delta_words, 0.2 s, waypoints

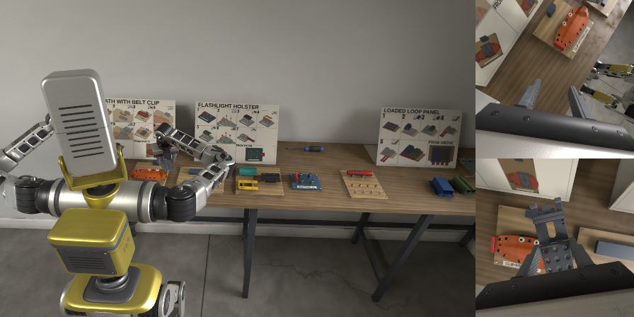R -302 844 1087, -11 95 29, 93 0 37, 56. L -591 771 1009, 40 91 14, 33 0 -94, 54. Base. Camera 916, 2 60 80, 100 -4 0

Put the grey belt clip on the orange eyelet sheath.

R left 37 down 6 near 1 cw 12 close 6 L right 0 tipaway 0 B500500500
